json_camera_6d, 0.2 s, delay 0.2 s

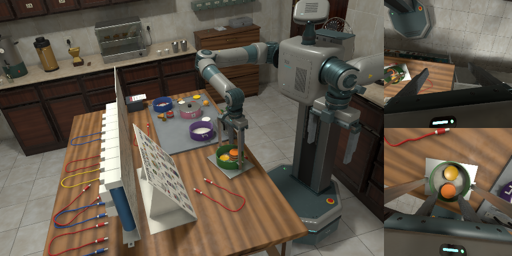R 214 83 1368, 11 84 53, -50 -42 76, 66. L 454 69 939, 11 84 54, 49 42 -76, 128. Base. Camera 915, -11 -84 -53
{"right": {"position": [0.214, 0.083, 1.368], "rotation": [-0.859, 0.350, -0.373, -0.499, -0.417, 0.760], "gripper": 0.066}, "left": {"position": [0.454, 0.069, 0.939], "rotation": [0.862, -0.350, 0.367, 0.495, 0.421, -0.760], "gripper": 0.128}, "base": [0.000, 0.000, 0.000]}

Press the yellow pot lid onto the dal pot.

{"right": {"position": [0.216, 0.014, 1.427], "rotation": [-0.801, 0.396, -0.448, -0.588, -0.380, 0.714], "gripper": 0.066}, "left": {"position": [0.454, 0.069, 0.939], "rotation": [0.862, -0.348, 0.368, 0.495, 0.420, -0.761], "gripper": 0.128}, "base": [0.000, 0.000, 0.000]}
